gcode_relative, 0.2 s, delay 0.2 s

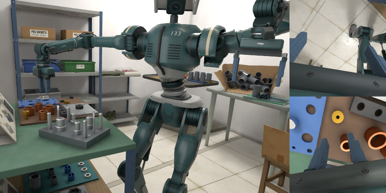R 387 -533 109, 0 0 -100, -9 100 0, 36. L 293 425 279, 0 0 -100, 0 -100 0, 110. Base. Camera 1037 505 361, -82 -53 -22, -55 83 5

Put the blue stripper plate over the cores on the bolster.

T1 G91 G1 X-8.3 Y-34.6 Z-9.4 A0.2 B0.0 C-8.0 S35.7
